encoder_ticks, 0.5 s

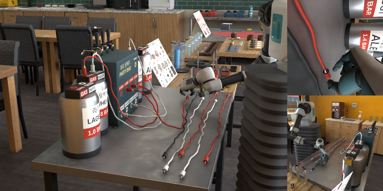R joints -20 32 98 -29 -62 29, 305 -535 28, -22 -68 -70, 96 -30 -1, 11, tips 15 28 124, 15 66 125, 6 43 74, -10 40 66, -21 39 59. Torso joints 360. Base. Camera 725 1386 630, -9 -95 -30, -100 9 0
1822,2407,3166,1723,1345,2374,11,15,28,124,15,66,125,6,43,74,-10,40,66,-21,39,59,360,0,0,2048

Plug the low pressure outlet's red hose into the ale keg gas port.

1833,2388,3126,1700,1376,2383,10,15,30,124,15,64,125,6,43,74,-10,40,66,-21,39,59,360,0,0,2048
